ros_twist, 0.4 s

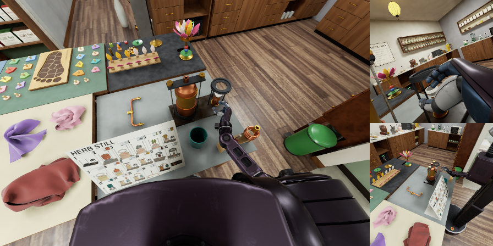R 500 -209 175, 87 42 -28, 49 -80 35, 30, tips 13 18 104, 20 61 105, 5 59 105, -8 34 55, -18 33 50. Base. Camera 114 -7 716, 47 -3 -88, -7 -100 0

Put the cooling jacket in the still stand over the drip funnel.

twist: {linear: {x: -0.035, y: 0.049, z: -0.014}, angular: {x: -0.48, y: 0.05, z: 0.54}}
gripper: {position: 0.027}
thumb: {thumb_x: 0.000, thumb_y: -0.006, thumb_z: 0.003}
index: {index_x: 0.000, index_y: 0.001, index_z: 0.003}
middle: {middle_x: 0.000, middle_y: 0.009, middle_z: 0.004}
ring: {ring_x: 0.000, ring_y: 0.000, ring_z: 0.004}
little: {little_x: -0.001, little_y: -0.002, little_z: 0.001}
cmd_vel: {linear: {x: 0.000, y: 0.000}, angular: {z: 0.000}}
